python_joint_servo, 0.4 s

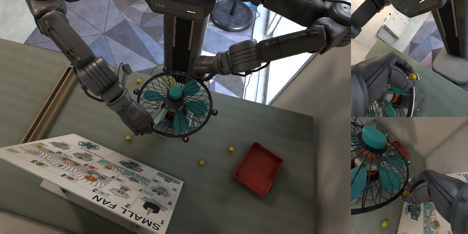R joints 98 24 -99 80 109 -49 -17, 574 14 148, 0 0 -100, 36 93 0, 11, tips 13 27 105, 20 51 105, 5 50 106, -8 34 55, -18 32 50. L joints 106 64 -104 125 127 -64 -59, 353 151 148, 1 0 -100, 36 93 0, 14, tips 13 -25 104, 20 -51 106, 5 -52 105, -8 -34 56, -18 -33 50. Torso joints 646. Base. Camera 793 144 732, -42 -7 -90, -25 97 4
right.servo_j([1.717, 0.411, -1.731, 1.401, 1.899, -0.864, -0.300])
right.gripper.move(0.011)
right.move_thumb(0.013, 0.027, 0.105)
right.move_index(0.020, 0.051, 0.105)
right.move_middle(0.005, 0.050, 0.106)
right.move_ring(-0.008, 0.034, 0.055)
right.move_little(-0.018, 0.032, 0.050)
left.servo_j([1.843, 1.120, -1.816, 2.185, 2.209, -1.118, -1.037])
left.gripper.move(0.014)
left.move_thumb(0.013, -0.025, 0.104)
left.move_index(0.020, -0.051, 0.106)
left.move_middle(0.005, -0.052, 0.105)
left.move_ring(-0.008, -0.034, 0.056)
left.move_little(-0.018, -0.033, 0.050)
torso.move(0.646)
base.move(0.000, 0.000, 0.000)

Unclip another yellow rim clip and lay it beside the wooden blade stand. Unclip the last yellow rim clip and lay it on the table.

right.gripper.move(0.000)
right.move_thumb(0.014, 0.042, 0.101)
right.move_index(0.019, 0.046, 0.104)
right.move_middle(0.005, 0.044, 0.103)
right.move_ring(-0.008, 0.034, 0.054)
right.move_little(-0.018, 0.033, 0.050)
left.gripper.move(0.000)
left.move_thumb(0.013, -0.032, 0.103)
left.move_index(0.019, -0.046, 0.104)
left.move_middle(0.005, -0.047, 0.104)
